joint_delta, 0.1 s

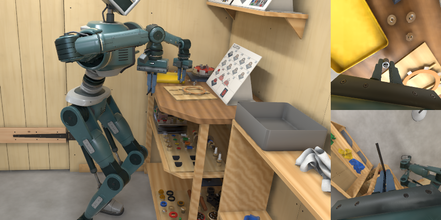R joints 127 74 -111 112 -75 100 -60, 382 -356 1027, 0 0 -100, -99 -13 0, 4. L joints 62 92 -68 126 -93 85 -76, 318 387 885, 0 0 -100, 94 -35 0, 18. Torso joints 343. Base. Camera 758 -1472 1388, -25 90 -35, 95 30 7

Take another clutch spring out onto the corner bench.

R500500500500500500500497 L483498487497482474501482 B500500500
